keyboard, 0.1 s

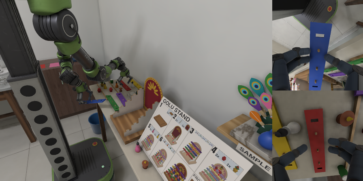R -109 638 1195, -3 100 -2, -88 -4 -47, 49, tips 0 -33 130, 12 32 131, -12 32 131. L -361 610 868, 26 94 -21, 42 8 91, 32, tips 0 24 129, 12 -25 131, -12 -25 131. Base. Camera 666, 0 51 86, 100 1 0

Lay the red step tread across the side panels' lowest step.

R> f5 L> x15
